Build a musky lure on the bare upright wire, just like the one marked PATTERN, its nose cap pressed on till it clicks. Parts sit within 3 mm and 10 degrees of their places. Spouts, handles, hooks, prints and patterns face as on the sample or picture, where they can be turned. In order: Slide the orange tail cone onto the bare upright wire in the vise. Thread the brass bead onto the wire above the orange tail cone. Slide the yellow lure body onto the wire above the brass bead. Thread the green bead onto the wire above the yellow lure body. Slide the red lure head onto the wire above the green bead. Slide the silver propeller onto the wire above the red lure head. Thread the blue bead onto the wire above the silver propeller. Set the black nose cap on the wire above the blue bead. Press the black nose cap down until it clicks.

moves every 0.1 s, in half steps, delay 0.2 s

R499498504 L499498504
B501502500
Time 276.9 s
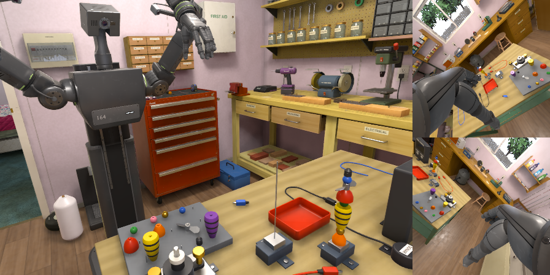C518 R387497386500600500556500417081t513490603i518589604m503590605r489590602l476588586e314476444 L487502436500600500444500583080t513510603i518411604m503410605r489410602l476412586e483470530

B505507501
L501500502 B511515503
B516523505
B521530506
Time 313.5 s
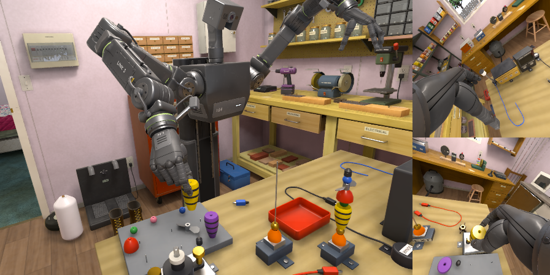C518 R486560359534594500501500400016t513519604i512558605m505537554r492534548l482534544e429489438 L614502455500600500434500575080t513510603i518411604m503410605r489410602l476412586e598470548

R607402509499482498500e548478484
R606410509499484498500m500501499r500501499l500501499
R603422510499488498500
R601442512501492498500
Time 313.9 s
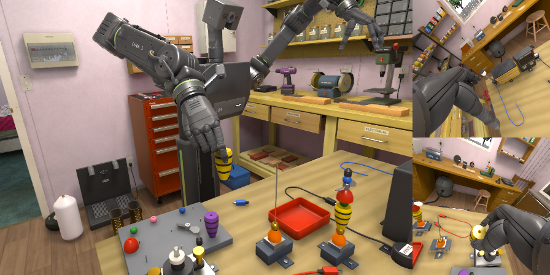C518 R503545360534594503511500401016t513519604i512558605m505537553r492535548l482534544e434486436 L614502455500600500434500575080t513510603i518411604m503410605r489410602l476412586e598470548

R597464511
R587488510e564490480
R573504508e550504477
R552514506e531514478
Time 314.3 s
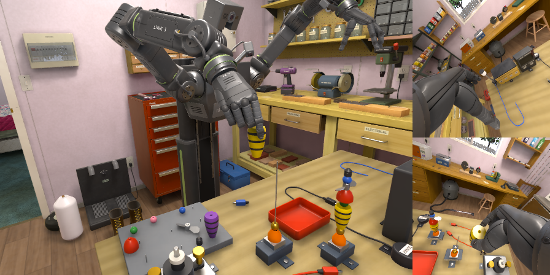C518 R519536361534594505515500401016t513519604i512558605m505538552r492536547l482535543e444482434 L614502455500600500434500575080t513510603i518411604m503410605r489410602l476412586e598470548

R530514504e516518482
R512510503e504516487
hold
hold
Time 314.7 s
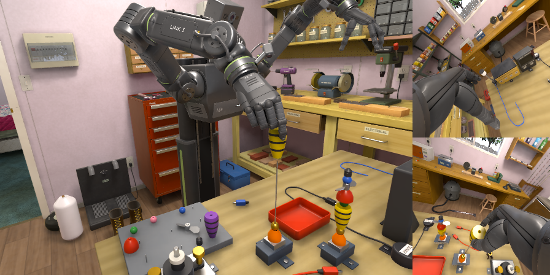C518 R527538362534594505515500401016t513519604i512558605m505538552r492536547l482535543e450482431 L614502455500600500434500575080t513510603i518411604m503410605r489410602l476412586e598470548

R499500504
hold
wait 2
R499502504
R499508504
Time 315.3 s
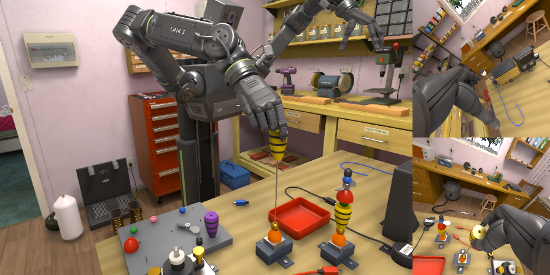C518 R527539362535594505515500401016t513519604i512558605m505538552r492536547l482535543e450484430 L614502455500600500434500575080t513510603i518411604m503410605r489410602l476412586e598470548

R499514504
R499522504
R501538502
R501556502
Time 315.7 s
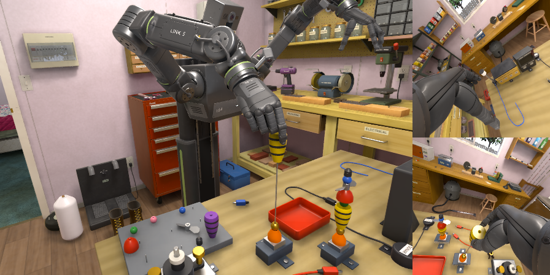C518 R527541362534594505515500401016t513519604i512558605m505538552r492536547l482535543e450484430 L614502455500600500434500575080t513510603i518411604m503410605r489410602l476412586e598470548

R499578502
R499594502e517526476
R499604502e516536471
R499608502e519540470
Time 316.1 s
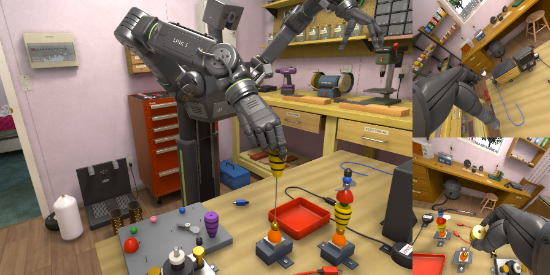C518 R527550362534594505515500401016t513519604i512558605m505538552r492536547l482535543e451485428 L614502455500600500434500575080t513510603i518411604m503410605r489410602l476412586e598470548

R498604501
R499594504
R499574504
R499550504
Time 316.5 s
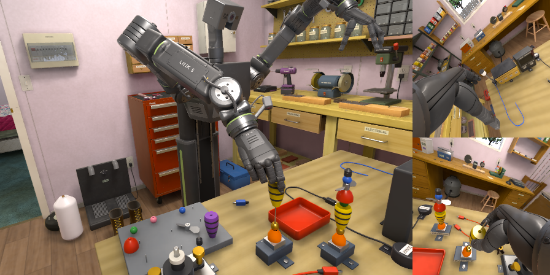C518 R527567362534594505515500401016t513519604i512558605m505538552r492536547l482535543e454491424 L614502455500600500434500575080t513510603i518411604m503410605r489410602l476412586e598470548

R499528504
hold
hold
hold
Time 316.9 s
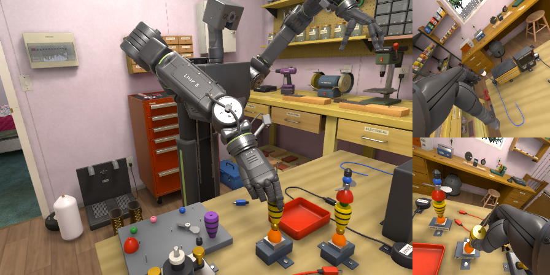C518 R527575362535594505515500401016t513519604i512558605m505538552r492536547l482535543e456495421 L614502455500600500434500575080t513510603i518411604m503410605r489410602l476412586e598470548

hold
Rt500510498i502491498
Rt500503499i501497499
Rt500499500i500501500
Rt500499500i499501500
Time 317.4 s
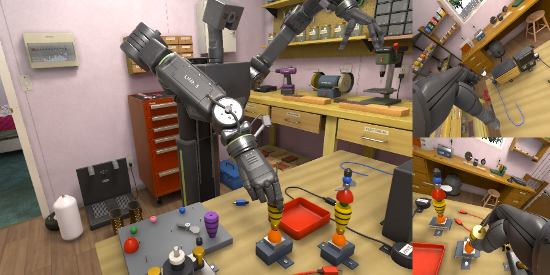C518 R527575362535594505515500401016t513519604i512558605m505538552r492536547l482535543e456495421 L614502455500600500434500575080t513510603i518411604m503410605r489410602l476412586e598470548

Rt500498500i499502500
Rt500498500i500502500
R499498502t500494500i500506500m500499501r500500501l500499501
Ri500506500m500499505r500498503
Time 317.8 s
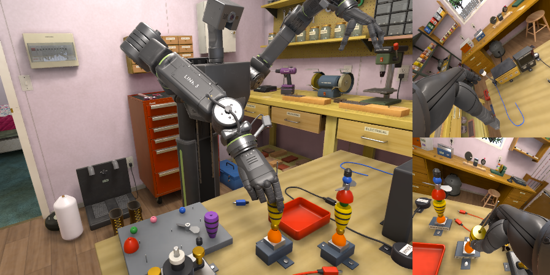C518 R527575362535594505515500401019t512517605i512560605m505538552r492536547l482535543e456495421 L614502455500600500434500575080t513510603i518411604m503410605r489410602l476412586e598470548

Rt500496500i500505500m500498506r500499505l501498504
Rm500499506l500499503
R497496503i501501500m500500505r500500502l501499505
R485486502m500500504r500500502
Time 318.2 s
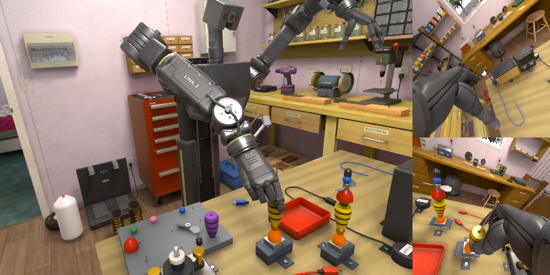C518 R527575362535594505515500401027t512512605i512566605m505537556r492534550l482534544e456495421 L614502455500600500434500575080t513510603i518411604m503410605r489410602l476412586e598470548

R469476500l501500503
R443472503499502502500r500500502
R419476508499508502500r500500502l500500501
R395492520500516500500
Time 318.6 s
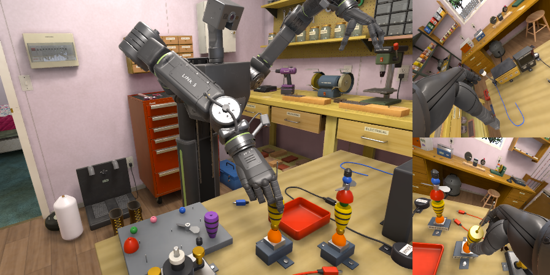C518 R525574361534594505515500401027t512511604i513567605m505536562r492534553l482533549e454494422 L614502455500600500434500575080t513510603i518411604m503410605r489410602l476412586e598470548

R377508530500524500500e392520536
R369520538500530500500r500500501e384532542
R364526541500534500500e388536550
R365530545500538500500e401530555
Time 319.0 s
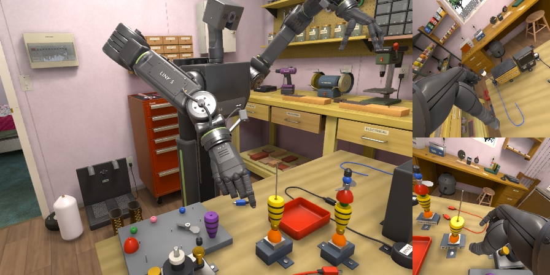C518 R511572363535594503508500400027t512511604i513567605m505536562r492534555l482533550e441495426 L614502455500600500434500575080t513510603i518411604m503410605r489410602l476412586e598470548

R367532546500542500500e419512558
R367530546501542502500
R365530545501544502500
R361528544501544502500
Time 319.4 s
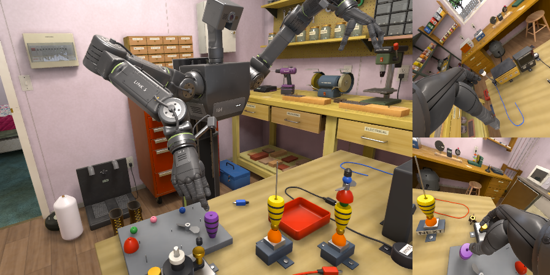C518 R489576369535594496489499401027t512511604i513567605m505536562r492534555l482533550e424499435 L614502455500600500434500575080t513510603i518411604m503410605r489410602l476412586e598470548

R359528544499542502500
R359528544499540502500
R361530542499536502500
R371536539501530502500
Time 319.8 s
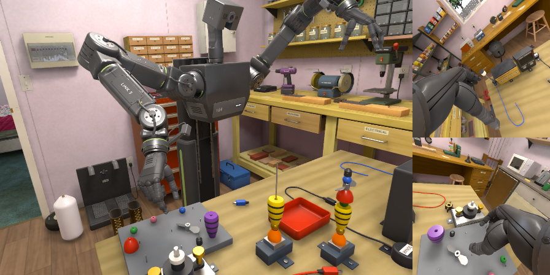C518 R468581375533594488467500406027t512511604i513567605m505536562r492534555l482533550e417496444 L614502455500600500434500575080t513510603i518411604m503410605r489410602l476412586e598470548

R386542535501524502500
R418544525
R450540517
R476528510
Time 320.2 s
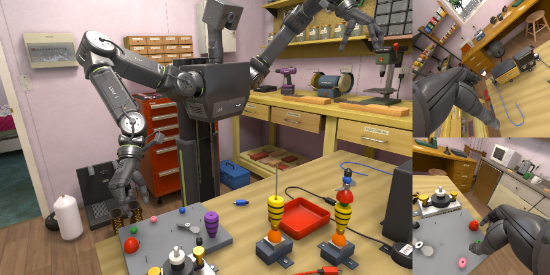C518 R448586380530594483451500413027t512511604i513567605m505536562r492534555l482533550e412495452 L614502455500600500434500575080t513510603i518411604m503410605r489410602l476412586e598470548

R490514506500502500500
hold
hold
hold
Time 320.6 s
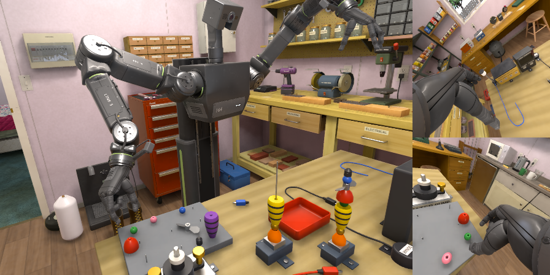C518 R442592382529594482448500414027t512511604i513567605m505536562r492534555l482533550e410498453 L614502455500600500434500575080t513510603i518411604m503410605r489410602l476412586e598470548

R507506498t501503500i500497500
R514514494t501505500i500495500
R519522491
R519524491t500505500i500495500e505524474
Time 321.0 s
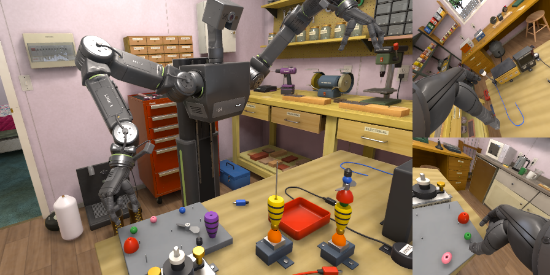C518 R442592381529594482448500414026t512513605i513566605m505536562r492534555l482533550e410498453 L614502455500600500434500575080t513510603i518411604m503410605r489410602l476412586e598470548

R515526492t500501500i500499500
R510524494t500505499i500494499m500500499r500500499l500500499
R507524498t500501500i500499500m500500501r500499500l500500501
R504520501t500503500i500497500m499500500l501500500
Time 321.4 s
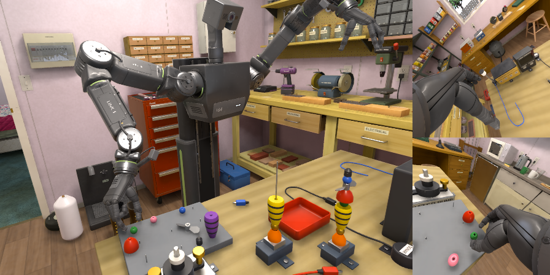C518 R445596380529594482448500414019t513517605i513561605m505536562r492534555l482533550e410502449 L614502455500600500434500575080t513510603i518411604m503410605r489410602l476412586e598470548

R501514502t500507499i501493499m500500499r500500499l500500499
Rt499500500i500501500m500501500r500501500l501500500
Rm500500501l500500501
Rt500496501m500500501r500500501l500500501
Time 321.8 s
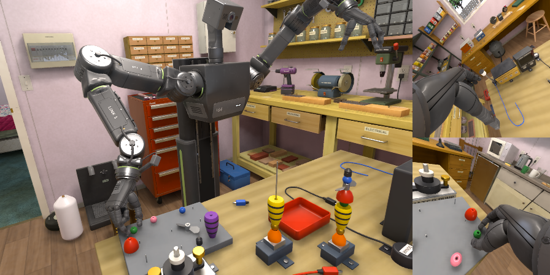C518 R445600379529594482448500414011t513522604i513555605m505536561r492534555l482533549e410505447 L614502455500600500434500575080t513510603i518411604m503410605r489410602l476412586e598470548

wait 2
Rt500506500i500496500
Rt500507500
Rt500507500i500496500
Rt500506500i500496500
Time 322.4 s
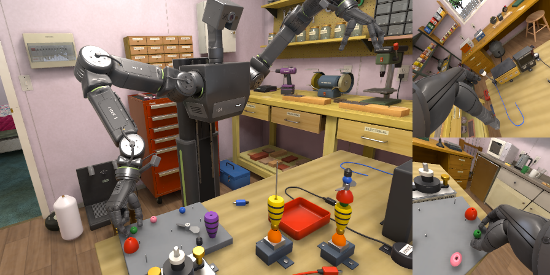C518 R445600379529594482448500414016t513519605i513559605m505536562r492534555l482533550e410505447 L614502455500600500434500575080t513510603i518411604m503410605r489410602l476412586e598470548

Rt500505500i500496500
Rt500505500i500495500
Rt500505500i500495500
Rt500503499i500497499
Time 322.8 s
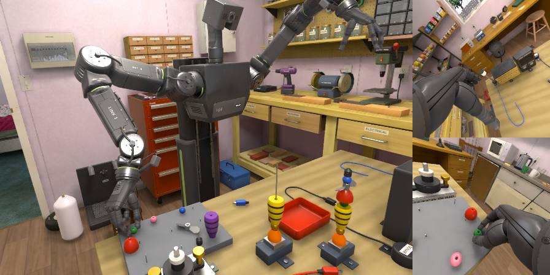C518 R445600379529594482448500414005t513528605i513554605m505536562r492534555l482533550e410505447 L614502455500600500434500575080t513510603i518411604m503410605r489410602l476412586e598470548

Rt501508497i501493497m500500498r500500498l500500498
Rt501512495i502489496m500500497
R501488502r500500497l501500498
R503470503t501512496i502489497m500500497l501500498
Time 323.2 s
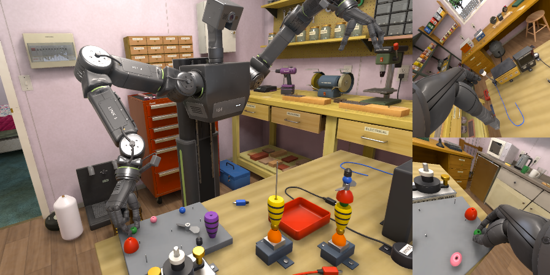C518 R445600379529594482448500414003t513529605i513552605m505536561r492534555l482533549e410505447 L614502455500600500434500575080t513510603i518411604m503410605r489410602l476412586e598470548

R519448499500496500500m500500497r500500498
R546428492500490500500i501488496r500500498l500500498
R575418486500482500500m500500497r500500498l500500498
R597414481500474500500
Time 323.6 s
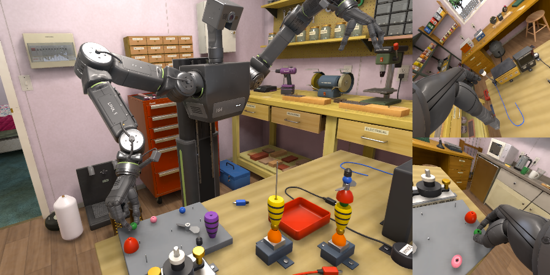C518 R447595379529594482449500414002t513530604i514553605m505537558r492534552l483533547e410503448 L614502455500600500434500575080t513510603i518411604m503410605r489410602l476412586e598470548

R608414478500470500500m500500497r500500498l500500498
R614414478500466500500e533468480
R615412476500462500500e538468477
R617412477498460499500m500501499r499501498l500501499e542466475
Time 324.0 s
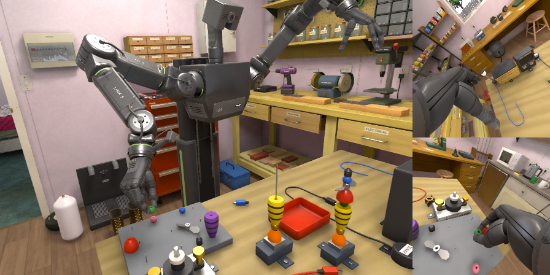C518 R461582376531594487460500408002t513530604i513552605m505537555r492534550l482533545e413497447 L614502455500600500434500575080t513510603i518411604m503410605r489410602l476412586e598470548

R617412477499458498500
R617412477499458498500
R617412477499458498500
R617412477499460498500
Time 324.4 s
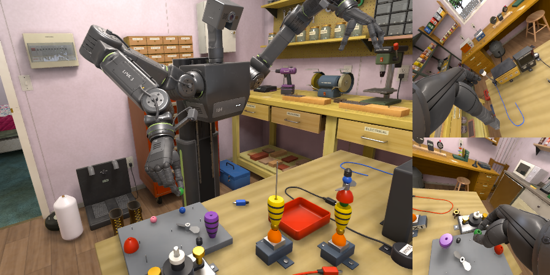C518 R479569372533594493480500402002t513530604i513552605m506537553r491534548l482534544e420492444 L614502455500600500434500575080t513510603i518411604m503410605r489410602l476412586e598470548

R617412477499462498500m500500499r500501499l500501499
R617414477499466498500
R615422476499470498500
R610434477499476498500
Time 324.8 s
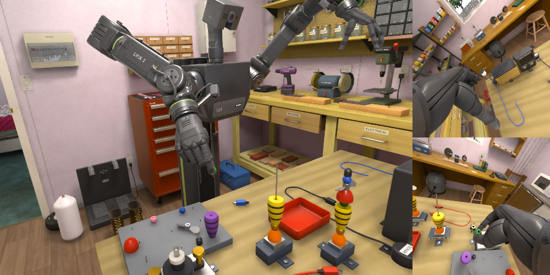C518 R497556368534594500502500400002t513530604i513552605m506538553r491535547l482535543e429487439 L614502455500600500434500575080t513510603i518411604m503410605r489410602l476412586e598470548

R603452479501484498500
R597472481
R585490484
R572504487
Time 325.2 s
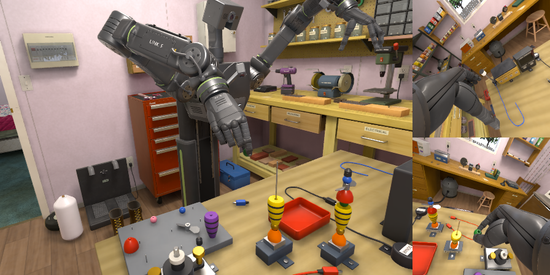C518 R515546365533594505514500401002t513530604i513552605m506538552r491535547l482535543e439486433 L614502455500600500434500575080t513510603i518411604m503410605r489410602l476412586e598470548

R552512492
R530514496e528512483
R513510499498500499500e510514488
R502506501
